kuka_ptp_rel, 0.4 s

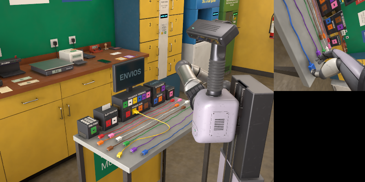R joints 146 71 -122 110 -68 92 19, -114 -529 883, -16 -23 -96, 82 -58 0, 26, tips 13 20 105, 20 59 106, 5 59 106, -9 34 55. Torso joints 741. Base. Camera 421 1057 1617, -4 -93 -36, -100 4 -1

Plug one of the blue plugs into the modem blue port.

PTP_REL {A1 0.35, A2 0.84, A3 0.96, A4 -0.46, A5 0.74, A6 -0.89, A7 -0.72}
GRIP(20.2)
SET_thumb({thumb_x 0.1, thumb_y 4.9, thumb_z 0.0})
SET_index({index_x -0.8, index_y -5.6, index_z 0.1})
SET_middle({middle_x 0.0, middle_y -4.9, middle_z 0.0})
